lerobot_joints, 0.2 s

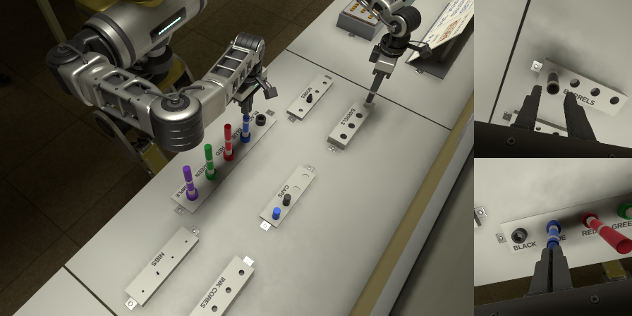R joints 98 3 -99 109 -85 79 -76, 295 60 144, 0 0 -100, -1 -100 0, 3. L joints 97 50 -108 67 -81 80 -154, 535 381 129, 0 0 -100, 19 -98 0, 31. Torso joints 363. Base. Camera 667 -479 906, -33 43 -84, 80 60 0
{"right_j1.pos": 98.0, "right_j2.pos": 3.4, "right_j3.pos": -99.3, "right_j4.pos": 108.5, "right_j5.pos": -84.9, "right_j6.pos": 78.9, "right_j7.pos": -75.5, "right_grip.pos": 2, "left_j1.pos": 96.5, "left_j2.pos": 49.8, "left_j3.pos": -107.8, "left_j4.pos": 66.6, "left_j5.pos": -81.0, "left_j6.pos": 79.9, "left_j7.pos": -153.6, "left_grip.pos": 29, "t1.pos": 362.9, "forward.pos": 0.0, "left.pos": 0.0, "turn_left.pos": 0.0}

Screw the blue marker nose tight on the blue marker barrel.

{"right_j1.pos": 97.2, "right_j2.pos": 3.5, "right_j3.pos": -100.4, "right_j4.pos": 108.7, "right_j5.pos": -86.1, "right_j6.pos": 78.1, "right_j7.pos": -75.8, "right_grip.pos": 0, "left_j1.pos": 96.5, "left_j2.pos": 49.6, "left_j3.pos": -107.8, "left_j4.pos": 66.1, "left_j5.pos": -80.8, "left_j6.pos": 80.1, "left_j7.pos": -153.8, "left_grip.pos": 29, "t1.pos": 361.8, "forward.pos": 0.1, "left.pos": 0.0, "turn_left.pos": 0.0}
